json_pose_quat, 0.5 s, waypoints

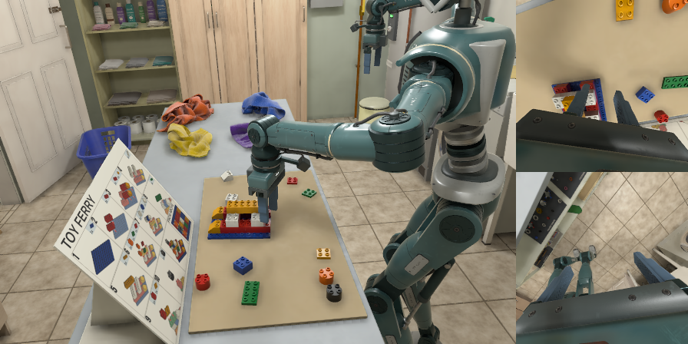R 346 -333 249, 0 0 -100, 0 -100 0, 110. L 327 481 94, 1 -1 -100, -13 99 -1, 45. Base. Camera -108 1189 644, 48 -74 -47, -85 -52 -5
{"right": {"position": [0.346, -0.333, 0.249], "rotation": [0.000, -1.000, 0.000, 0.000], "gripper": 0.110}, "left": {"position": [0.327, 0.481, 0.094], "rotation": [0.003, -0.063, 0.998, -0.003], "gripper": 0.045}, "base": [0.000, 0.000, 0.000]}

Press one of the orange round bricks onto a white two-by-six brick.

{"left": {"position": [0.192, 0.531, 0.062], "rotation": [0.005, 0.244, 0.970, -0.004]}}
